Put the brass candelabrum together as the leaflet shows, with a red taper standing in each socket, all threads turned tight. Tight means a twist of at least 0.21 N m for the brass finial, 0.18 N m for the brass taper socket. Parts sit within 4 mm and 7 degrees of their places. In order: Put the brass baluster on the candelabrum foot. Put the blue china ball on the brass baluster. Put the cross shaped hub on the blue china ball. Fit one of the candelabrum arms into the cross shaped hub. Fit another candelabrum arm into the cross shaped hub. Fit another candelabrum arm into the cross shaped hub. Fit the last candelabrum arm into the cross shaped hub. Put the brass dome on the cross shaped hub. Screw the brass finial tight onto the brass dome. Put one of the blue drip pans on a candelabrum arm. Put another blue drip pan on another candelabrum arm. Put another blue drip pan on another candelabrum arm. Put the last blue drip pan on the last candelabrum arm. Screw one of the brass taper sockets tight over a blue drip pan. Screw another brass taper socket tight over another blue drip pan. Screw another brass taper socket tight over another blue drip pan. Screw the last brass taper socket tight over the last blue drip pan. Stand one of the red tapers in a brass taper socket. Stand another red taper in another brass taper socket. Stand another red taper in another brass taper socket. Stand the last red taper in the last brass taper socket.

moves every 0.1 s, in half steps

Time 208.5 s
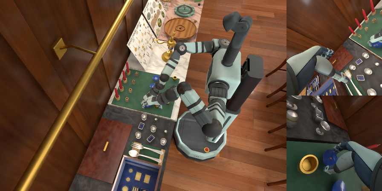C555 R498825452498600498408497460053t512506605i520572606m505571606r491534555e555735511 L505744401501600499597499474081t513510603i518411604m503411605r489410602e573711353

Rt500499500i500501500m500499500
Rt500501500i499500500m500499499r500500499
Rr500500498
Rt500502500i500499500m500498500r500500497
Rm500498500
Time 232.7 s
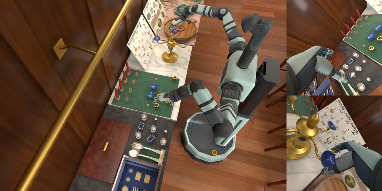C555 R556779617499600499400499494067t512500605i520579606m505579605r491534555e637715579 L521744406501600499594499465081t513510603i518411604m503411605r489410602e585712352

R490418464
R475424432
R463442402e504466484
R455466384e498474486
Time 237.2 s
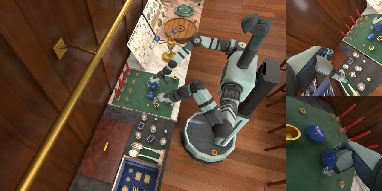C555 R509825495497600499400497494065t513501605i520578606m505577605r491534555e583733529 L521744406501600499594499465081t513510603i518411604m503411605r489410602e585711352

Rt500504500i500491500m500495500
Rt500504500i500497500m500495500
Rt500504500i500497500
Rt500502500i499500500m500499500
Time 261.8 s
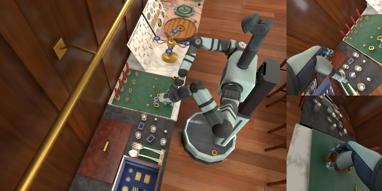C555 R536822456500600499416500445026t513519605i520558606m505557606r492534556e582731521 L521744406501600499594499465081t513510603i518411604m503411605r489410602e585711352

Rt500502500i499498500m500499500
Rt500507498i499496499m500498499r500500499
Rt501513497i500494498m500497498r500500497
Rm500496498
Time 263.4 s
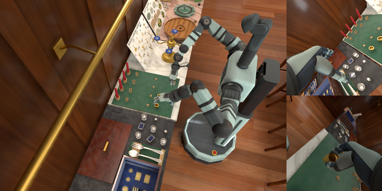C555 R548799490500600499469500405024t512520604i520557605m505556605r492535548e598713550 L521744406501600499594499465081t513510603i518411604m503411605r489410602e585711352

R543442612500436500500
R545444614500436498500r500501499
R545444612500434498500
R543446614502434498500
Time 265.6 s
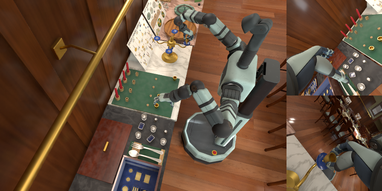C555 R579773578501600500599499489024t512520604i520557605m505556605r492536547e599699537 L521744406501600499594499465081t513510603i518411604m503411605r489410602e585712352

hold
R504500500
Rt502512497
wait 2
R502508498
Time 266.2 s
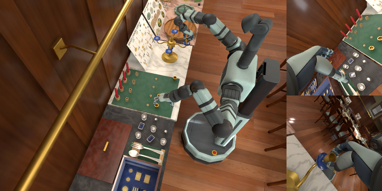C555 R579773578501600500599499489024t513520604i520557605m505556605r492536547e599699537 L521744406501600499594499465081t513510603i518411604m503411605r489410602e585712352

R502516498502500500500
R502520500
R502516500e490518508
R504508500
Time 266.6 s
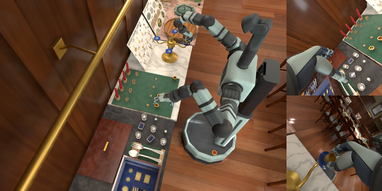C555 R579777577501600501599499488024t513520604i520558606m505556605r492536547e597701536 L521744406501600499594499465081t513510603i518411604m503411605r489410602e585711352

hold
hold
hold
hold
R502502502500528500500t502518495i499489497m499492497
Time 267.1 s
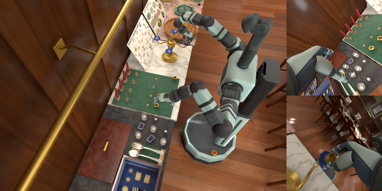C555 R579777577501600501599499486024t513521604i520558605m505556605r492536547e597702536 L521745406501600499594499465081t513510603i518411604m503411605r489410602e585711352

R502502502500558500500t503522493i498487496m499490496
R502500504500582502500t503523493
R502500502500600502500i498487496
R502500502498608500500
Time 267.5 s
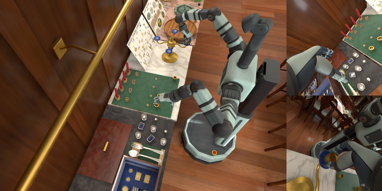C555 R579777578501600501570500428023t512521604i520557605m504556605r492536547e611700555 L521744406501600499594499465081t513510603i518411604m503411605r489410602e585711352

R502500502498610500500
R502500500500610502500
R502500500500610502500
R502500500500608500500
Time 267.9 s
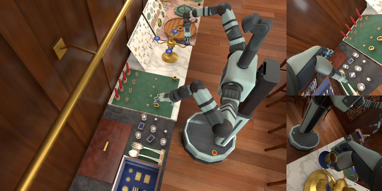C555 R579777578501600500493500400023t512521604i520557605m504556605r492536547e630699567 L521744406501600499594499465081t513510603i518411604m503411605r489410602e584711352

R502500500500608500500
R504500500500608502500
R504500500500608502500
R502500500500608500500
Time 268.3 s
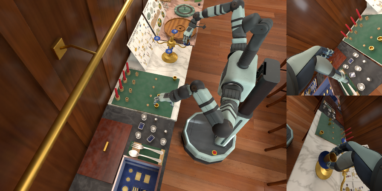C555 R579777578500600499422500438023t512521604i520557605m504556605r492536547e650693569 L521744406501600499594499465081t513510603i518411604m503411605r489410602e584711352

R502500498500608500500e556470476
R504500498500608500500e512448450
R504500500500610500500e457428418
R504500498500608500500e413424395
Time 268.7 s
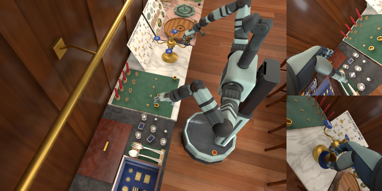C555 R579777578499600499401499516023t512521604i520557605m504556605r492536547e653683558 L521744406501600499594499465081t513510603i518411604m503411605r489410602e584711352

R504500498502604500500e389440381
R502500498500602500500
R502500498500600500500
R504500498500600500500
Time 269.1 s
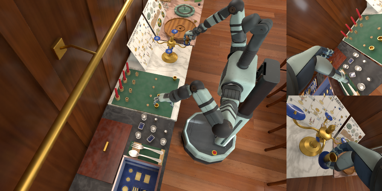C555 R580777578499600500440500580023t512521604i520557605m504556605r492536547e632673534 L521744406501600499594499465081t513510603i518411604m503411605r489410602e584711352

R502500498500602500500
R502500498500606500500
R502500498502610500500
R502500498502610500500
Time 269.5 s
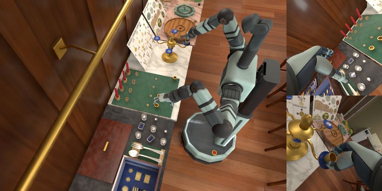C555 R580778578500600501516499599023t513521604i520557605m504556605r492536547e615678518 L521745406501600499594499465081t513510603i518411604m503411605r489410602e584711352

R502500500500610502500
R502500500500608502500
R502500500500608500500
R502502500498610500500
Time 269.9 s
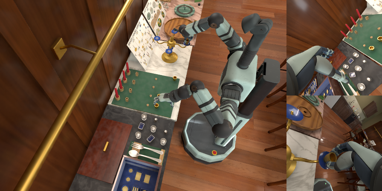C555 R579778578500600502583498556023t513521604i520557605m504556605r492536547e603688522 L521744406501600499594499465081t513510603i518411604m503411605r489410602e585711352

R502502500498610500500
R502500500498610500500
R502500502500608500500
R502500502500608500500
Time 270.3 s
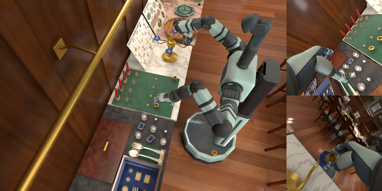C555 R579778578502600502597499476023t512521604i520557605m504556605r492536547e597700534 L521744406501600499594499465081t513510603i518411604m503411605r489410602e585712352

R502500502498608502500e509540572
R502502502498608502500
R504502502498608502500e541522582
R504500502500598500500e559510584
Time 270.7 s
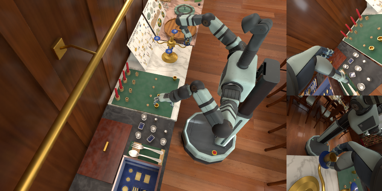C555 R579778578502600501549500413023t512521604i520557605m504556605r492536547e602707550 L521744406501600499594499465081t513510603i518411604m503411605r489410602e585712352

R504500502498578500500e569506579
R504500500498550500500
R502500500500522500500
hold
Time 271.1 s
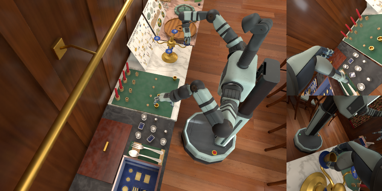C555 R579778578502600500519500402023t512521604i520557605m504556605r492536547e612708562 L521744406501600499594499465081t513510603i518411604m503411605r489410602e585712352

hold
Rt504521493m500491497e504498502
R504500500500498502500t502510498i499494499m500496499
R504500500500496502500t499500500i500501500m499500500
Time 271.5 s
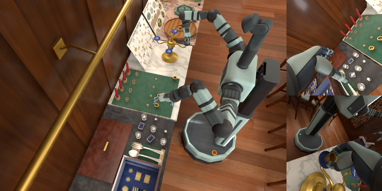C555 R579778578501600500520500402024t513521605i520558606m504556605r492536547e613708563 L521744406501600499594499465081t513510603i518411604m503411605r489410602e585712352

Rm500501500
Rt500499500
Ri500501500m500501500
Rt500499500m500501500
R504500500500494500500t500495500i500505500m500505500r500500501
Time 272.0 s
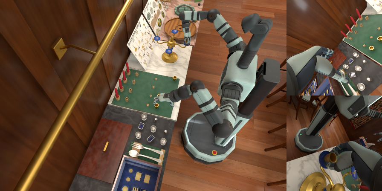C555 R579778578501600500521500402028t512519605i521560605m504558605r492536547e613707562 L521744406501600499594499465081t513510603i518411604m503411605r489410602e585712352

R504498498500482500500t500491500i500508500m501509500r500499504
R502498498500448500500t500494500i500506500r500499504
R502498498500412502500m501504500r500499505
R502498496500396500500r500499504
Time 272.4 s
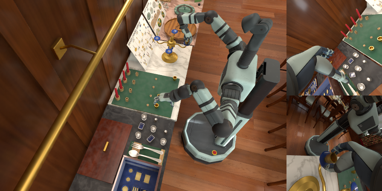C555 R579778578501600500564499423042t512512605i521567605m505566605r492534552e606704553 L521744406501600499594499465081t513510603i518411604m503411605r489410602e585712352

R502496496502394500500i499500500r500499504
R504498498500394502500
R504498500500392502500
R504498502500392502500
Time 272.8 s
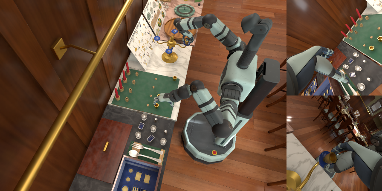C555 R579778578500600500600500495043t512512605i520567605m505566605r492534555e599698534 L521744406501600499594499465081t513510603i518411604m503411605r489410602e585712352

R504498500500394500500
R504498500502394500500
R502500500502394500500
R502500502500394500500e530462448
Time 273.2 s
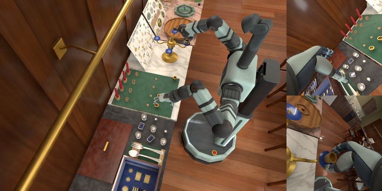C555 R579778577501600500573499569043t512512605i520567605m505566605r492534555e601689517 L521745406501600499594499465081t513510603i518411604m503411605r489410602e585712352

R502500502500394500500e546456482
R502498502500392500500e554452502
R502498504500392500500
R502498502500394502500
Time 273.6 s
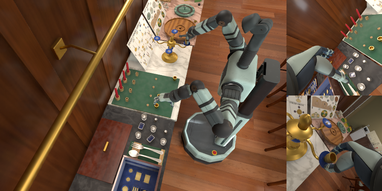C555 R580778578501600500500500600043t512512605i520567605m505566605r492534555e612680515 L521744406501600499594499465081t513510603i518411604m503411605r489410602e584711352

R500500500500394502500e554470532
R500500502500392500500e558476552
R502500504500392500500e546486558
R504500504500392502500e522500556
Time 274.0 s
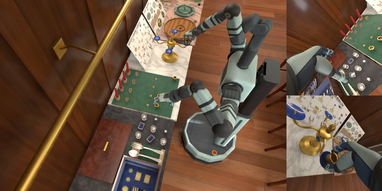C555 R579777577501600500428501569043t512512605i520567605m505566605r492534555e624674525 L521744406501600499594499465081t513510603i518411604m503411605r489410602e584711352

R502498504502392502500e523510574
R502498502502392500500
R502500502500392500500
R504500504498392500500
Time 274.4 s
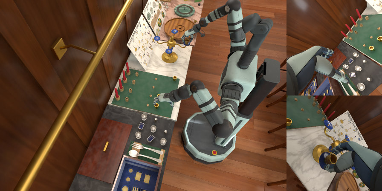C555 R579777577500600501400500495043t512512605i520567605m505566605r492534555e631678543 L521744406501600499594499465081t513510603i518411604m503411605r489410602e584711352

R504500504500392500500
R502500502500392500500
R502500498500392500500
R502500498500392500500
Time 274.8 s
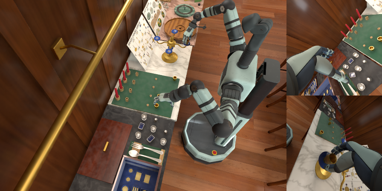C555 R579777577499600500436500423043t512512605i520567605m505566605r492534555e630688558 L521744406501600499594499465081t513510603i518411604m503411605r489410602e584711352

R504500500500394498500
R504500500500394498500
R504500500500394500500
R504500500502394500500e474566530
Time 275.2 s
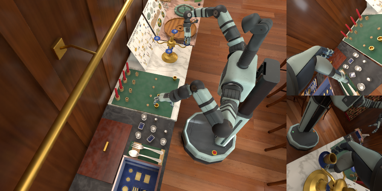C555 R579777577499600500512500401043t512512605i520567605m505566605r492534555e624704568 L521744406501600499594499465081t513510603i518411604m503411605r489410602e584712352

R504498500502394500500
R504498498502394498500e456524486
R504500498502394498500e440494454
R502498496500394498500e425478429
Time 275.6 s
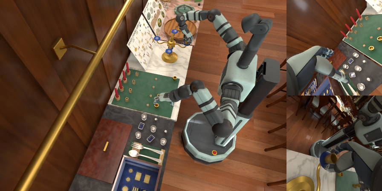C555 R579778578499600500581501441043t512512605i520567605m505566605r492534555e615709565 L521744406501600499594499465081t513510603i518411604m503411605r489410602e585712352

R502498496500398498500e419480413
R502498496500422498500e425492411
R504500498500446500500
R504500502500458500500
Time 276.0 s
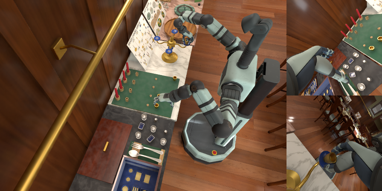C555 R579778577500600499600500491043t512512605i520567605m505566605r492534555e598706545 L521744406501600499594499465081t513510603i518411604m503411605r489410602e585711352

R504496502502474500500
hold
hold
hold
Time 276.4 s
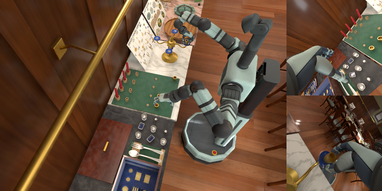C555 R579777577500600500600500499043t512512605i520567605m505566605r492534555e593707536 L521744406501600499594499465081t513510603i518411604m503411605r489410602e585711352

hold
hold
R504500500t500503500i500497500m500497500
R506500502500502500500t500505500i500495500m500495500e504496504
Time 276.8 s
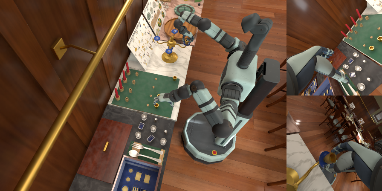C555 R579777577500600500600500498040t512513605i520565605m505565605r492534555e593707536 L521744406501600499594499465081t513510603i518411604m503411605r489410602e585711352

Rt500505500i500495500m500495500e504494502
Rt500505500i500495500m500495500
Rt500505500i500495500m500495500
Rt500505500i500495500m500495500
